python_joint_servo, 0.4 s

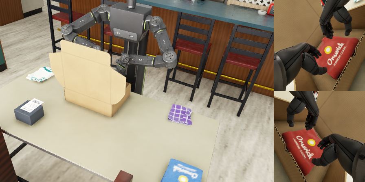R joints 59 40 -93 122 17 -67 73, 441 -49 100, 8 4 -100, 92 38 9, 41, tips 12 13 104, 17 66 105, 4 66 105, -11 67 103, -23 68 92. L joints 59 43 -92 122 18 -64 71, 442 59 100, 8 -4 -100, -91 40 -9, 40, tips 13 -13 104, 17 -66 106, 4 -66 105, -11 -66 102, -23 -68 92. Torso joints 788. Base. Camera 1674 691 1031, -77 -27 -58, -39 91 9
right.servo_j([1.032, 0.705, -1.630, 2.132, 0.294, -1.161, 1.281])
right.gripper.move(0.041)
right.move_thumb(0.012, 0.013, 0.104)
right.move_index(0.017, 0.066, 0.105)
right.move_middle(0.004, 0.066, 0.105)
right.move_ring(-0.011, 0.067, 0.103)
right.move_little(-0.023, 0.068, 0.092)
left.servo_j([1.023, 0.750, -1.614, 2.138, 0.312, -1.109, 1.230])
left.gripper.move(0.040)
left.move_thumb(0.013, -0.013, 0.104)
left.move_index(0.017, -0.066, 0.106)
left.move_middle(0.004, -0.066, 0.105)
left.move_ring(-0.011, -0.066, 0.102)
left.move_little(-0.023, -0.068, 0.092)
torso.move(0.788)
base.move(0.000, 0.000, 0.000)

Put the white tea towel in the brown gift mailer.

right.servo_j([1.140, 0.750, -1.582, 2.269, 0.485, -1.303, 1.272])
right.gripper.move(0.040)
right.move_thumb(0.013, 0.013, 0.104)
right.move_index(0.017, 0.067, 0.105)
left.servo_j([1.119, 0.798, -1.554, 2.274, 0.500, -1.256, 1.209])
left.move_middle(0.003, -0.066, 0.105)
